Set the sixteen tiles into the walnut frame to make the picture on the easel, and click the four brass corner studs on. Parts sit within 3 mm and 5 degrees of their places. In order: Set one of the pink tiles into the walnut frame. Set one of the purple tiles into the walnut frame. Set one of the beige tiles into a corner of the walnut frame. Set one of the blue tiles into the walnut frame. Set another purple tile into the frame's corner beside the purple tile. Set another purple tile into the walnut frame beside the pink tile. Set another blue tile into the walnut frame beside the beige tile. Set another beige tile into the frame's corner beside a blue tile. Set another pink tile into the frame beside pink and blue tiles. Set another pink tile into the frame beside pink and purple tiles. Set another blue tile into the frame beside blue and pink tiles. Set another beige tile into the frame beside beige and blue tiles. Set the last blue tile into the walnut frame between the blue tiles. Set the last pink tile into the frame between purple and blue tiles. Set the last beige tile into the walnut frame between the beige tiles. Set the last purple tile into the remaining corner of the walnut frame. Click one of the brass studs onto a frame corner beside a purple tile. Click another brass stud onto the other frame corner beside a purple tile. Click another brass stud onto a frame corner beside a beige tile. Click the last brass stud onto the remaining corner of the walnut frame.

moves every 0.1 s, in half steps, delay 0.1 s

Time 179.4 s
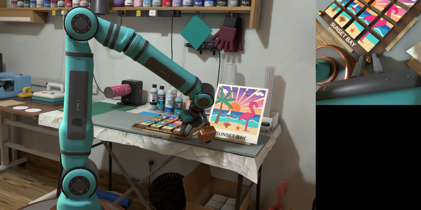C511 R533597609475583550589500545024

R506480483
R508486481496500499476
R505492489483500492500
R501498496469500483500
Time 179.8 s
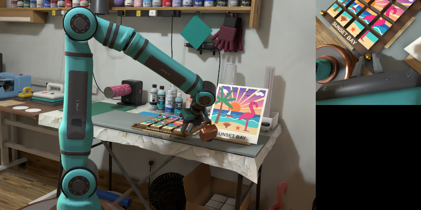C511 R534595607475583549589500545013

R498500502458500476500
R495504505456500476500
R497514505467500482500
R497526505480500489500
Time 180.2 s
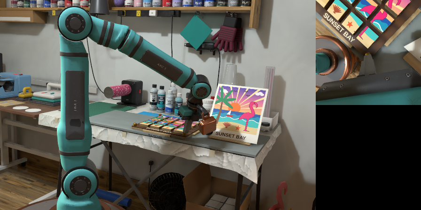C511 R534595607484594530589500545000

R497530503
R497538503
R497538503
hold
hold
